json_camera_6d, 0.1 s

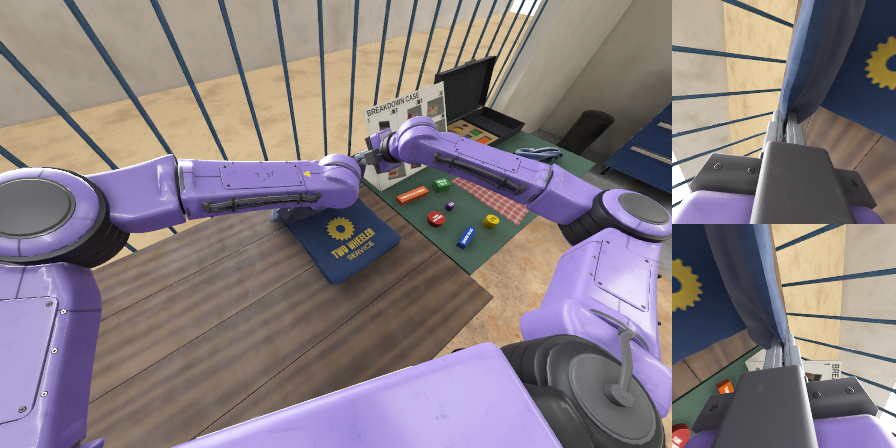R 74 -189 657, -45 -8 89, -38 -88 -28, 7. L -93 -92 581, -45 -9 89, 38 88 29, 8. Base. Head -15 52. Camera 638, 0 -62 -79
{"right": {"position": [0.074, -0.189, 0.657], "rotation": [-0.806, 0.464, -0.369, -0.380, -0.882, -0.279], "gripper": 0.007}, "left": {"position": [-0.093, -0.092, 0.581], "rotation": [0.806, -0.466, 0.365, 0.379, 0.880, 0.286], "gripper": 0.008}, "base": [0.000, 0.000, 0.000], "head": [-0.264, 0.907]}

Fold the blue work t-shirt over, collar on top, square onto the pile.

{"right": {"position": [0.075, -0.188, 0.657], "rotation": [-0.805, 0.465, -0.369, -0.381, -0.881, -0.280], "gripper": 0.006}, "left": {"position": [-0.093, -0.091, 0.581], "rotation": [0.805, -0.467, 0.365, 0.380, 0.880, 0.286], "gripper": 0.008}, "base": [0.000, 0.000, 0.000], "head": [-0.265, 0.907]}
